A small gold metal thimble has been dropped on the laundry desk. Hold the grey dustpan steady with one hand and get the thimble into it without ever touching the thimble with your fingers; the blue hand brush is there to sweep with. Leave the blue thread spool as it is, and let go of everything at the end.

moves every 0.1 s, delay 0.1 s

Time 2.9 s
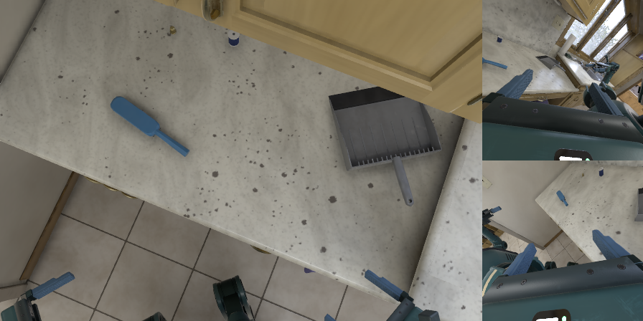C580 R542709222433550555572527563110e589751164 L421704219586507550548462421110e350767165

hold
R500498500 L500498500
R500491500e500491500 L500491500e500491500
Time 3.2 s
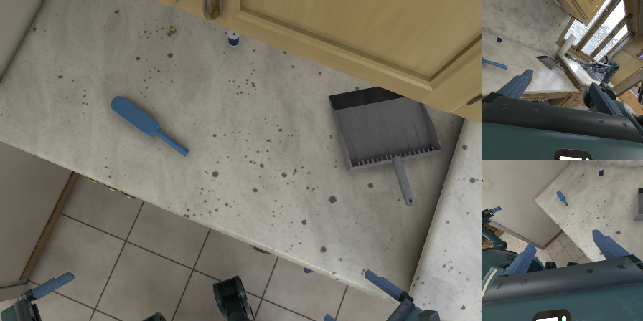C580 R542709222433550555572527563110e589751164 L421704219586507550548462421110e350767165

R500483500e500483500 L500483500e500483499
R500477500e501477501 L500477500e500477501
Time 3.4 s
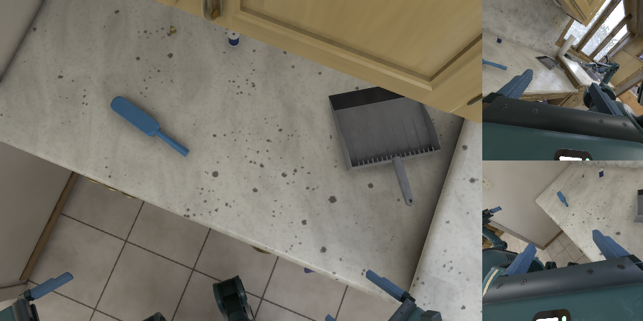C580 R542706222433550555572527563110e589749164 L421701219586507550548462421110e350766166

R500475500e502475502 L500475500e499475503
R500476500e501477501 L500476500e499477502
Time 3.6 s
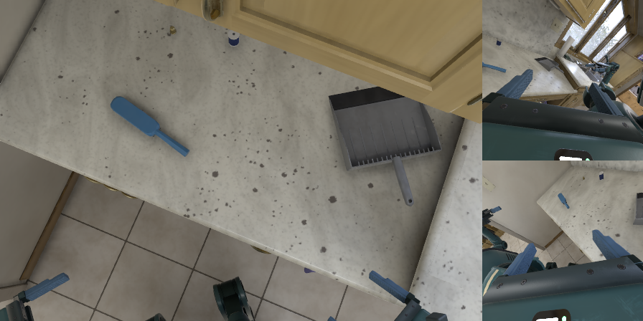C580 R542700222433550555572527563110e590744164 L421696219586507550548462421110e350761166

R500479500e500479500 L500479500e500479500
R500480500e500480499 L500480500e500480499
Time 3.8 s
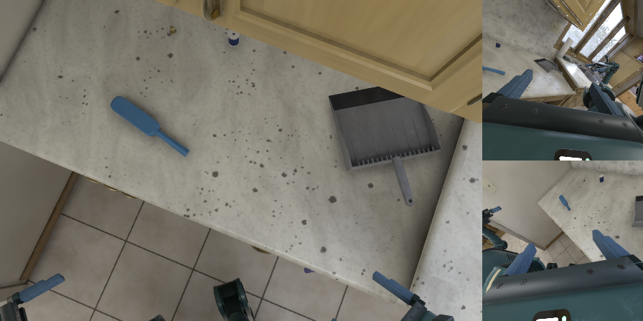C580 R542695222433550555572527563110e590739165 L421691219587508550548462421110e350755167

R500482500e499481499 L500482500e500481499
R500486500e498486498 L500486500e502485497
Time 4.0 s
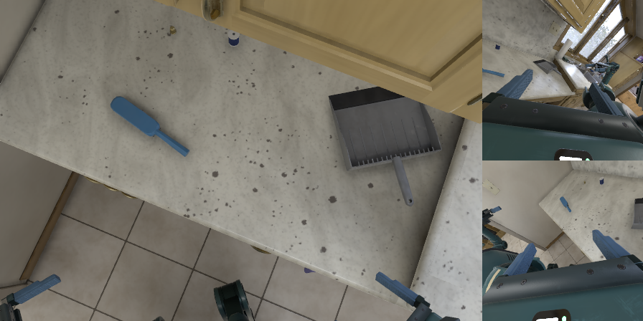C580 R542691222433550555572527563110e590734165 L421687219586507550549462421110e350751166

Re498493498 Le502493496
R500499500 L500499500
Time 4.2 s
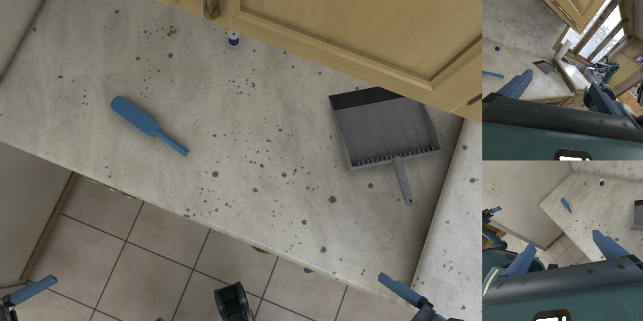C580 R542688222433550555572528563110e590731164 L421684219586507550549462421110e350747166

hold
hold
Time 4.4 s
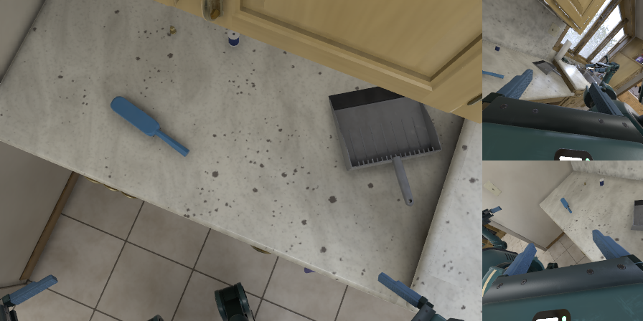C580 R542689222433550555572528563110e589731164 L421684219586507550548462421110e350747165

hold
R496500512500501499460
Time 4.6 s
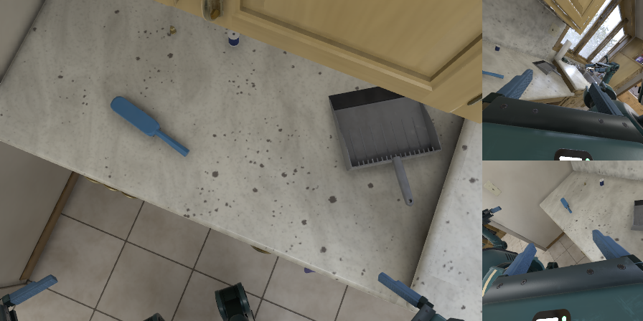C580 R542688222433550555572527563110e589731164 L421684219586507550548462421110e350747165

R492501526500503497460
R486504541500504496460
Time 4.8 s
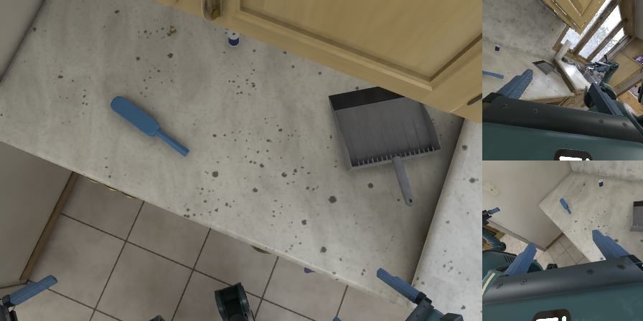C580 R541689226434551556573527563105e590730165 L421684219586507550548462421110e350747165

R482505551501505495460
R478507555501506494460e509475529
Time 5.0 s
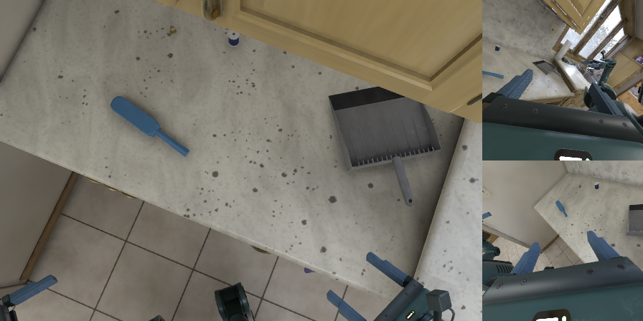C580 R538690236438553558576524560087e591726168 L421684219586507550549462421110e350747165

R475509555501505494468e507474535
R472511554502504495500e504475537
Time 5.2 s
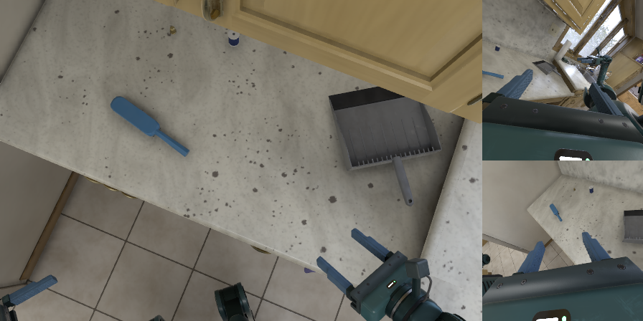C580 R533692248443556560580520557070e594720174 L421684219586507550549462421110e350747165

R470513552502504495500e502477539
R467516548502504495500e498479543
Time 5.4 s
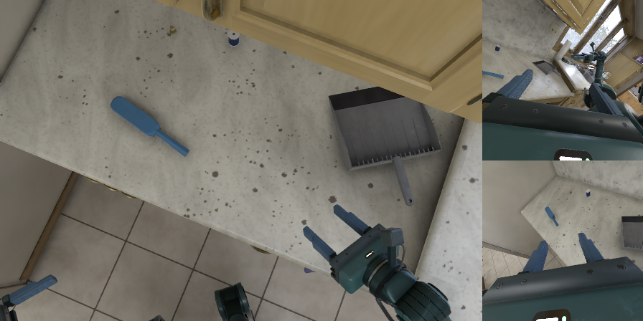C580 R526694259446557562582516555056e595715182 L421684219586507550549462421110e350747165

R465518546502503495500
R462521542503502495500
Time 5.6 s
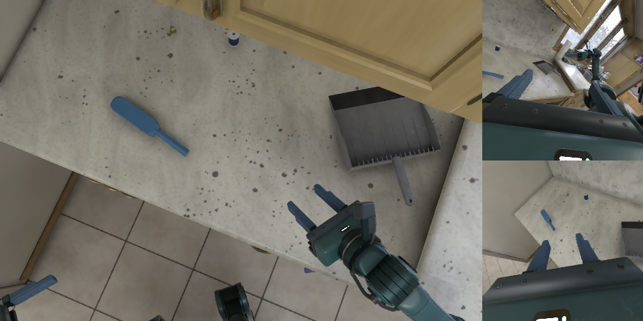C580 R519698269450559564583512554050e594710192 L421684219586507550549462421110e350747165

R460525538503502495500
R459529532503502495500
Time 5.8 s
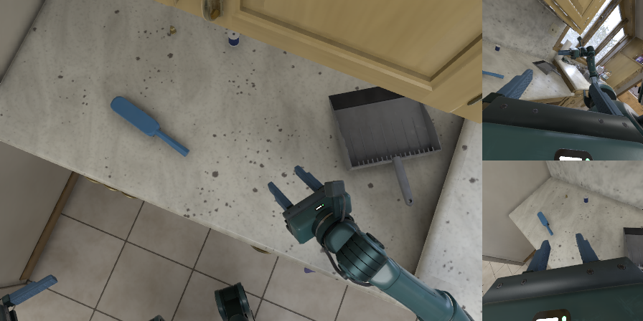C580 R510704278453560565584508553050e592707202 L421684219586507550549462421110e350747165

R458532528503501495500
R457536523504500494500
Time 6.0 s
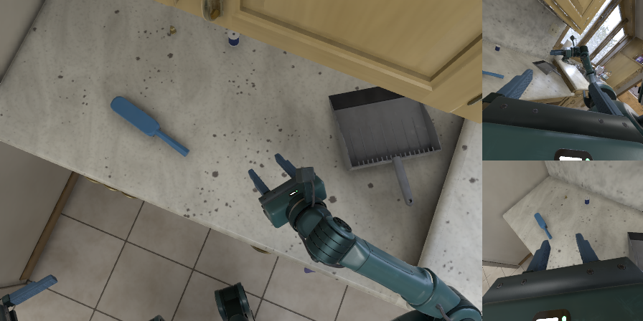C580 R501710285456560567585504552050e589705213 L421684219586507550549462421110e350747165

R458538519504499494500
R458540513504498494500e473506538
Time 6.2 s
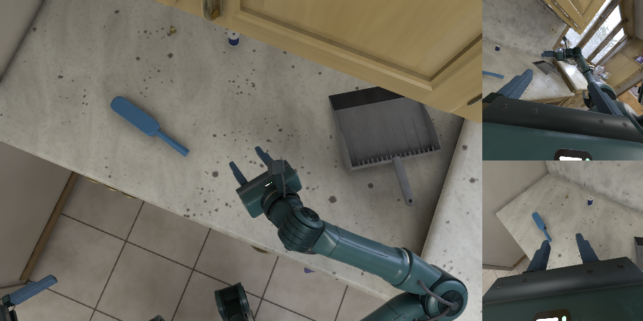C580 R492719289459561568585498553050e584706222 L421684219586508550549462421110e350747165

R458542509505497493500e471507535
R459544508506494492500
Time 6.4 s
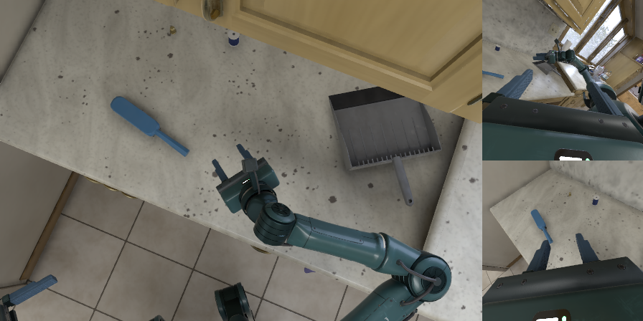C580 R483728292460561569583493555050e578707231 L421684219586508550549462421110e350747165

R461544509506492492500
R461543515506489493500
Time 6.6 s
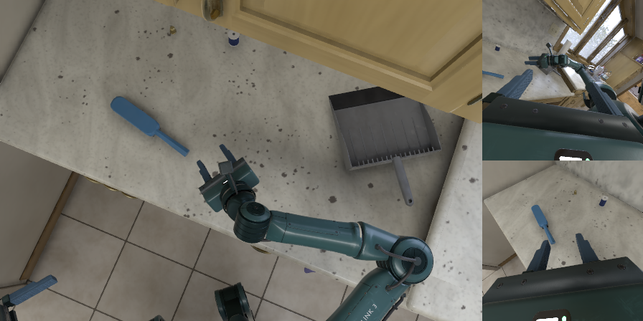C580 R474737294460560569580485559050e571709238 L421684219586507550549462421110e350747165

R461541521507487494500
R464537525506485495500
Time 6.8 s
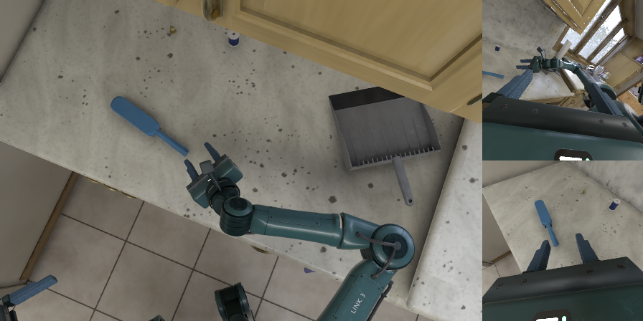C580 R465747297457559568573479565050e565714243 L421684219586507550549462421110e350747165

R467533526506485496500e477511513
R475526521505488498500
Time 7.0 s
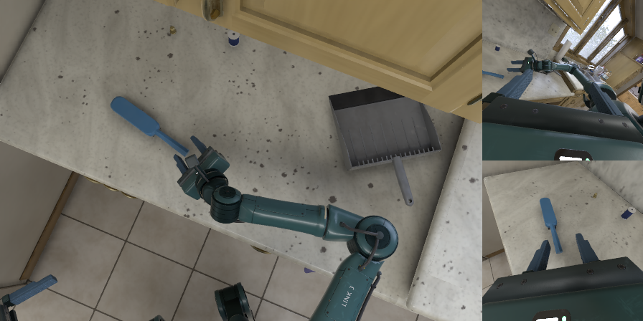C580 R458755303451558566565473572050e559717247 L421684219586508550549462421110e350747165

R483517515503491499500
R493508508
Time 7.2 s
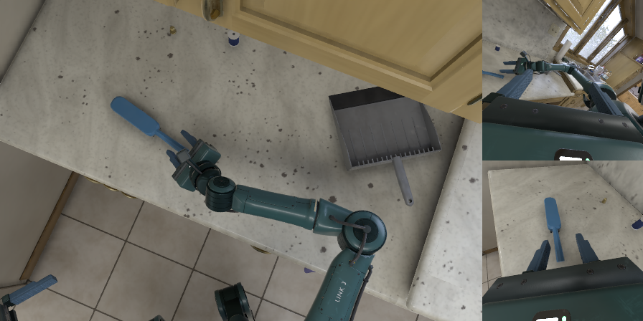C580 R452760307447556563558470576050e554719249 L421684219586507550549462421110e350747165

hold
R500500500
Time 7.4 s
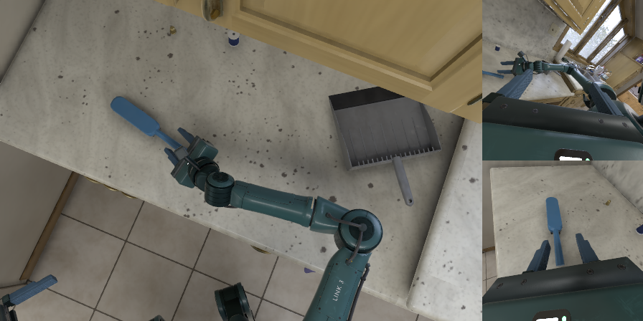C580 R451761308445556562556469577050e553720250 L421684219586507550549462421110e350747165

hold
R499501501
R497508502500499500500
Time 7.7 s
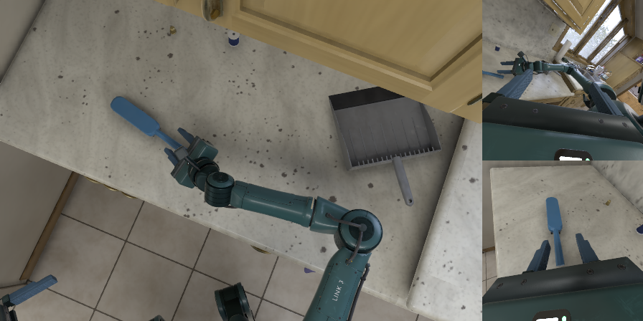C580 R451761308445556562556469577050e553720250 L421684219586507550548462421110e350747165

R494516504
R492524506
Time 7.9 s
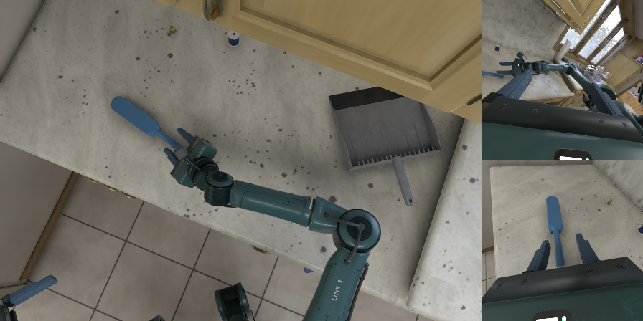C580 R450764308445556562555469577050e552721250 L421684219586507550548462421110e350747165

R491526507
R492523506
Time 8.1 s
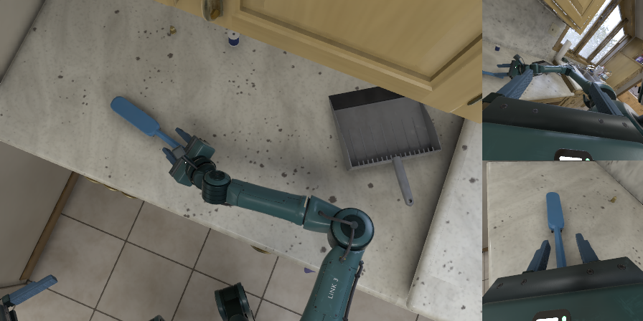C580 R448769310445556562555470577050e550723251 L421684219586507550548462421110e350747165

R493518505
R495515504
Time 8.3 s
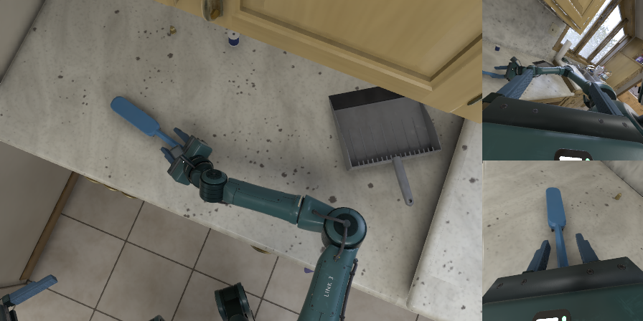C580 R447774311445556562555470577050e547727251 L421684219586507550548462421110e350747165

R496511504
R499506503
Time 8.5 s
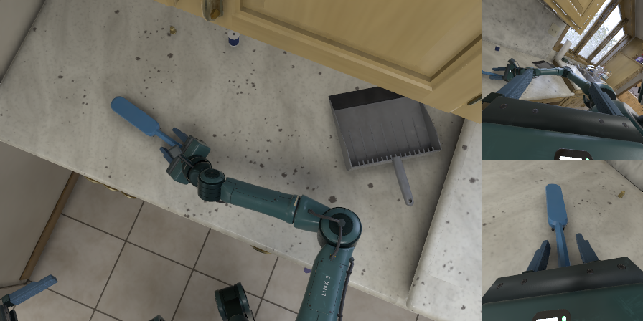C580 R446777312445556562555469577050e545729251 L421684219586507550548462421110e350747165

hold
R500500500
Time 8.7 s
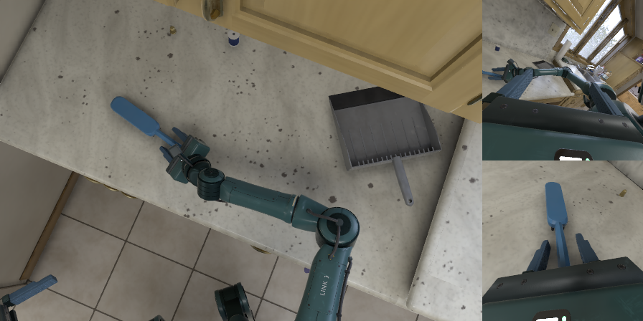C580 R445778312445556562555470577050e544729251 L421684219586507550548462421110e350747165

hold
R500500500500500499460
R500500500500500499460
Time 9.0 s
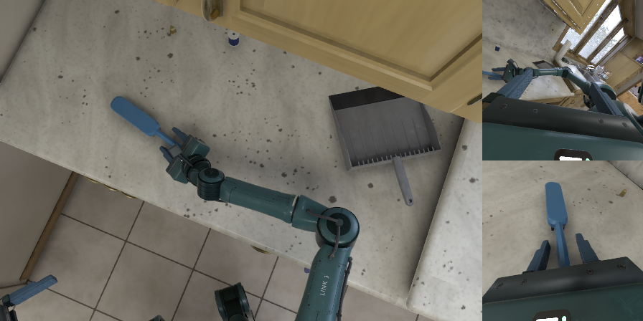C580 R445778312445556562555469577050e544729251 L421684219586507550548462421110e350747165

R500500500500500500460
R500500500500500500463
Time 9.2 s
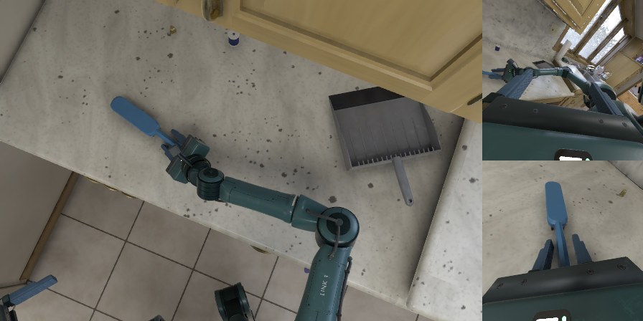C580 R445778312445556562555469577033e544729251 L421684219586507550548462421110e350747165

hold
hold
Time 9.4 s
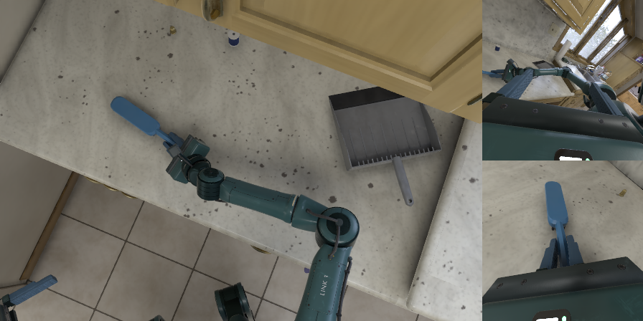C580 R445778312445556562555469577019e544729251 L421684219586507550548462421110e350747165

hold
hold
R500489499e502490502
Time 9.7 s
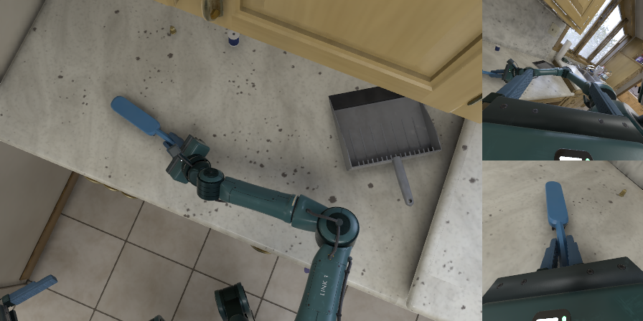C580 R445778312445556562555469577018e544729251 L421684219586507550548462421110e350747165

R500477500
R502469506500502501500
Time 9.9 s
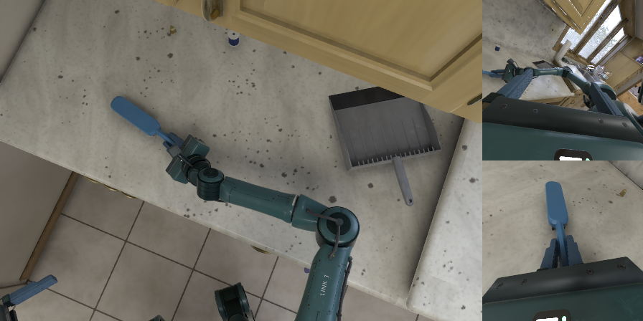C580 R445776312445557562555469577018e544728252 L421684219586507550548462421110e350747165

R506469514500505501500
R513478530500510500500
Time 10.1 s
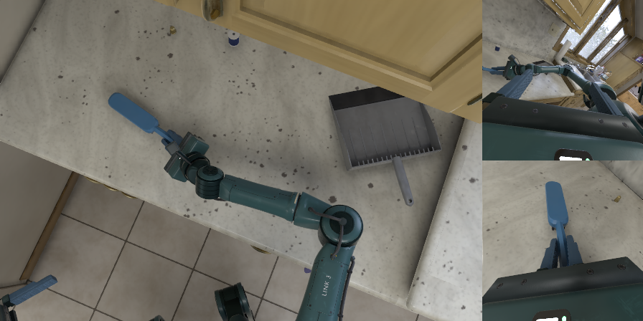C580 R446770313446557562556469577018e545724253 L421684219586507550548462421110e350747165

R520488543500515499500
R523495549499517500500e485496506
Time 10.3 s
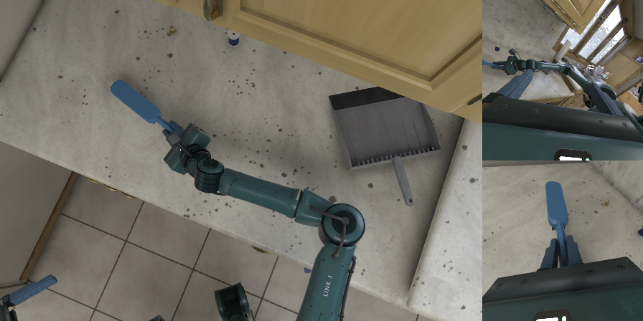C580 R448764319450557566561469573018e544722253 L421684219586507550548462421110e350747165

R523496550499518500500e480495507
R523497550500518499500e476497507
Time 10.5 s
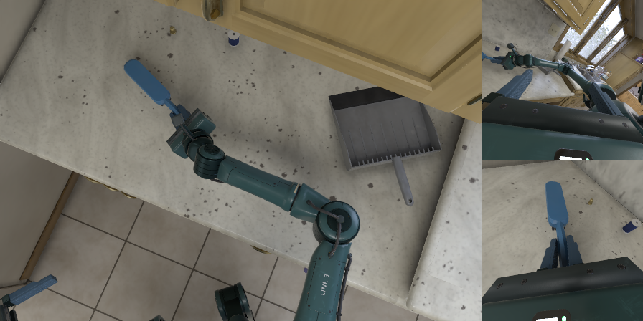C580 R453763330460558571570470565018e541721255 L421684219586507550548462421110e350747165

R523498549500518500500
R523500548499518500500
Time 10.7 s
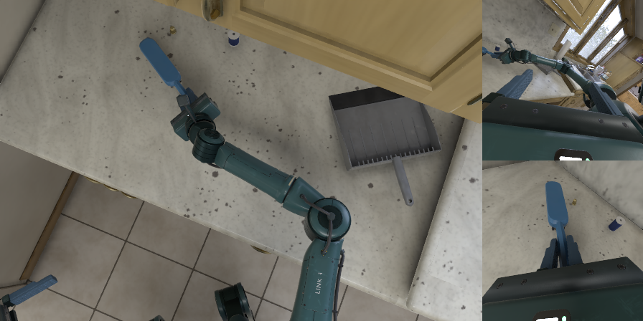C580 R458762341470558575578469555018e536720256 L421684219586507550549462421110e350747165

R521501545499517499500
R514506531500512499500
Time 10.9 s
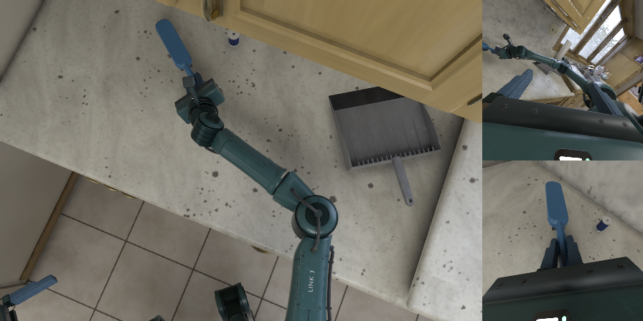C580 R463763352481559578585470544018e529720258 L421684219586508550549462421110e350747165

R508511516501506500500
R504509506
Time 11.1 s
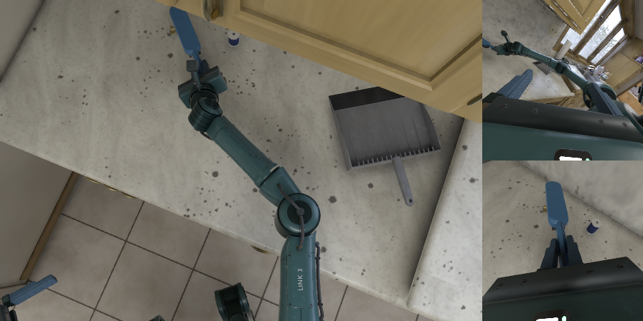C580 R467763360489560579588469536018e521720258 L421684219586507550549462421110e350747165

hold
hold
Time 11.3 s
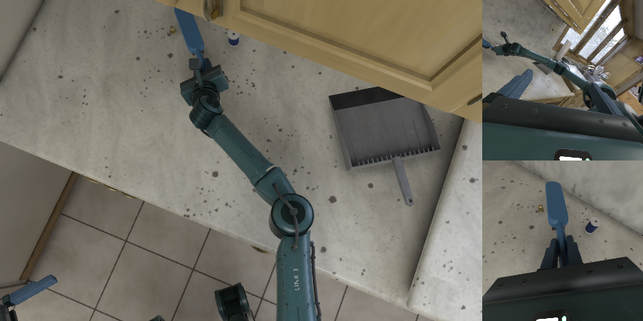C580 R468766361490559580589469534018e519721258 L421684219586508550549462421110e350747165

hold
hold
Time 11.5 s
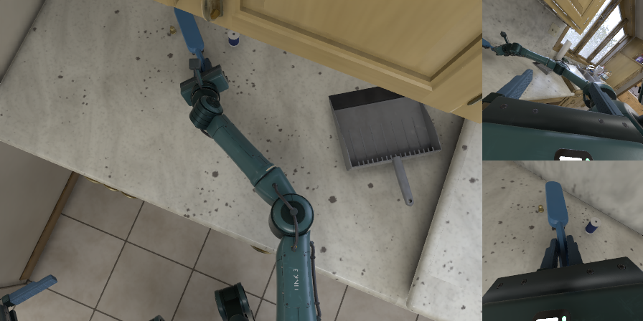C580 R468766361490559580589469534018e519721258 L421684219586507550549462421110e350747165

R500509501
R499517502
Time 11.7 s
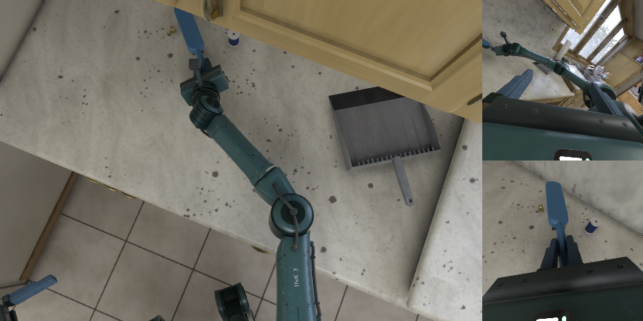C580 R468766361490559580589469534018e519721258 L421684219586507550549462421110e350747165

R497522502501501500500 L500500500
R495521500501500501500
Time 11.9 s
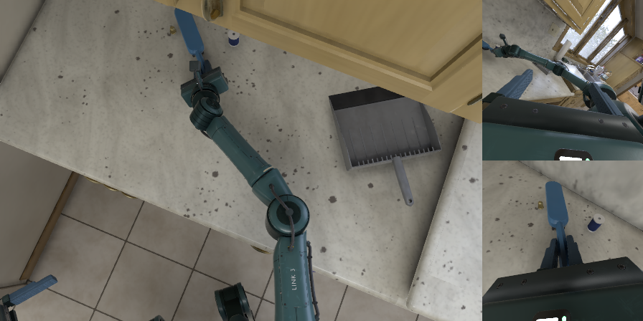C580 R468771362490559580589469534018e517723258 L421684219586507550548462421110e350747165

R487513497500497501500
R481504495500493500500
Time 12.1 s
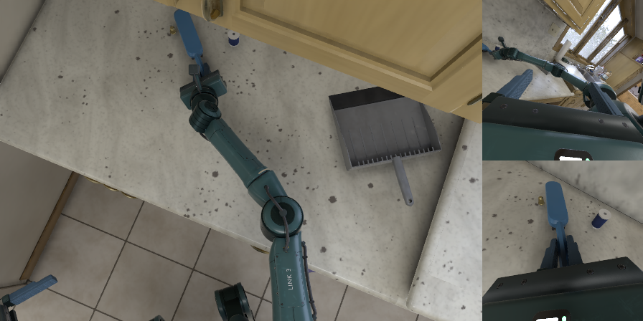C580 R466775361489559580589470534018e515726257 L421684219586507550548462421110e350747165

R476499493501488500500
R476500492500484500500
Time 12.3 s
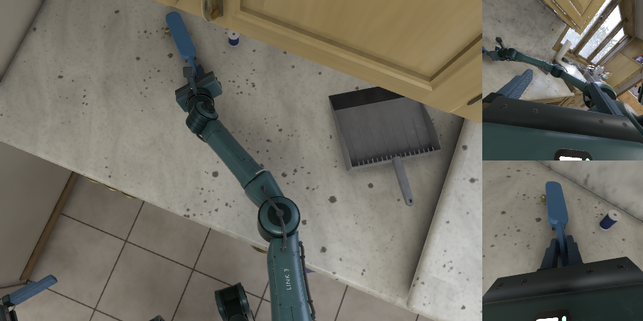C580 R461775360484559579586470540018e513726257 L421684219586507550548462421110e350747165

R477500492500483500500
R477499491500482500500
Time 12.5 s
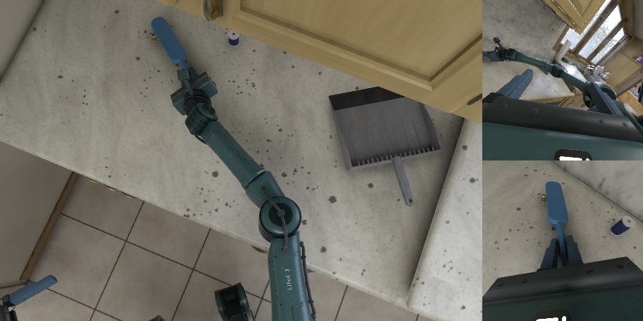C580 R456775358474559576581470551018e514726257 L421684219586507550548462421110e350747165

R478500488500482500500
R479500487500482500500
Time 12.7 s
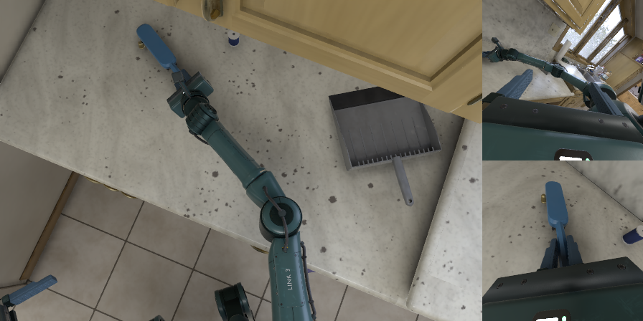C580 R451775356464559572573470561018e514726257 L421684219586507550548462421110e350747165

R479500485500482500500
R479500483500482500500
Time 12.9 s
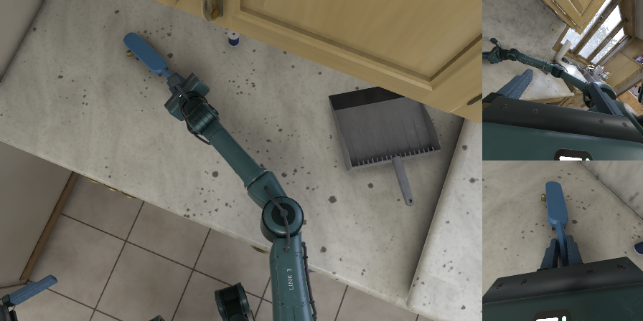C580 R446775353455559567564470570018e515727257 L421684219586507550548462421110e350747165

R481500481501482501500
R482499480501482501500
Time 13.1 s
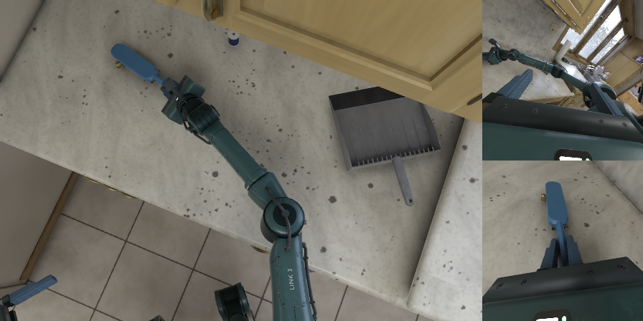C580 R442775349446559560554470578018e515728257 L421684219586507550548462421110e350747165

R484499480500483500500
R485499479500482500500
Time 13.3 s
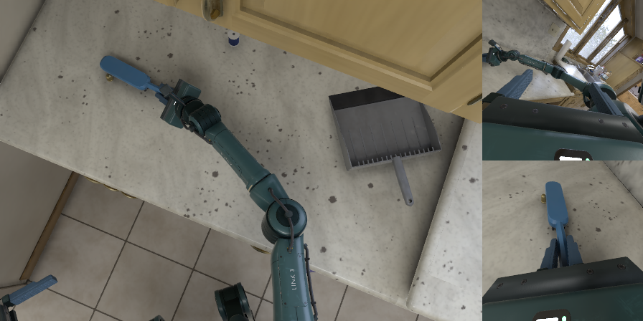C580 R438775345439559553544470585018e516729256 L421684219586507550548462421110e350747165

R487500480501482500500
R490500482501483500500
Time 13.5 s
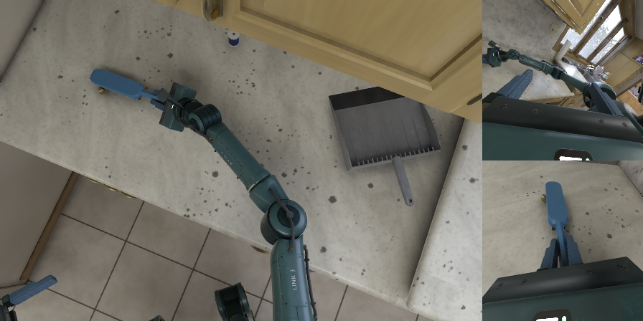C580 R435775340432559544532470590018e516731256 L421684219586507550548462421110e350747165

R492499485500486500500
R495500490500490500500
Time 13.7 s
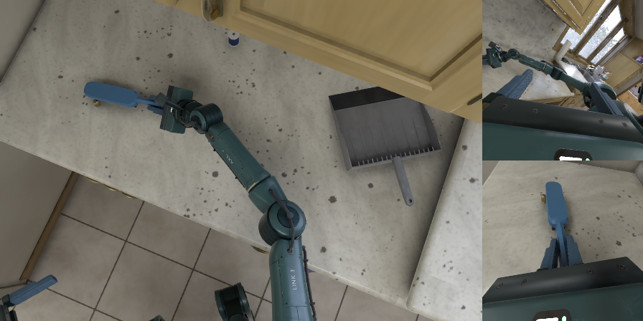C580 R433775337427559535520469593018e516732256 L421684219586507550548462421110e350747165

R498499500500495501500
R501497508
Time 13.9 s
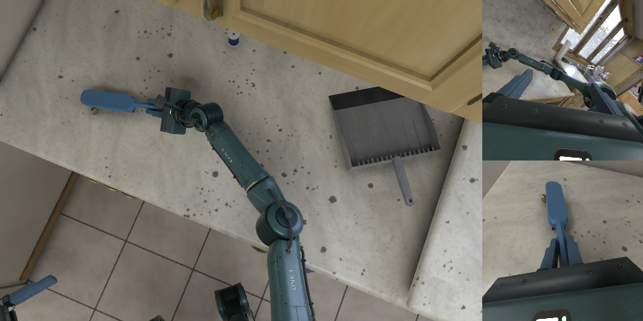C580 R432775335425559531514469594018e514732255 L421684219586507550548462421110e350747165

R500497507
R500498503
